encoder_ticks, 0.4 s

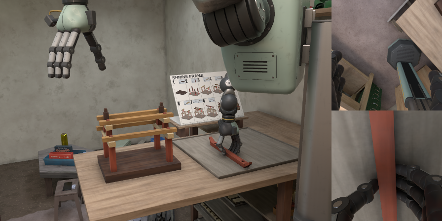R joints 66 78 -120 114 -40 -23 -113, 277 -412 25, -1 1 -100, -66 -75 0, 21, tips 0 -19 145, 23 20 147, 0 20 147, -23 19 147. L joints -15 138 28 121 -66 41 -121, 429 315 485, 0 0 -100, 0 -100 0, 126, tips 0 76 145, 23 -74 147, 0 -74 147, -23 -74 147. Torso joints 928. Base. Camera -117 880 559, 47 -85 -24, -88 -48 -3
2802,2940,680,3343,1589,1787,766,21,0,-19,145,23,20,147,0,20,147,-23,19,147,1878,3617,2365,3427,1296,2511,668,126,0,76,145,23,-74,147,0,-74,147,-23,-74,147,928,0,0,2048

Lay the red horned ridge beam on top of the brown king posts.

2814,2956,689,3365,1565,1784,774,6,0,-4,138,23,10,144,0,11,144,-23,11,144,1879,3616,2365,3428,1296,2511,668,126,0,76,145,23,-74,147,0,-74,147,-23,-74,147,928,0,0,2048
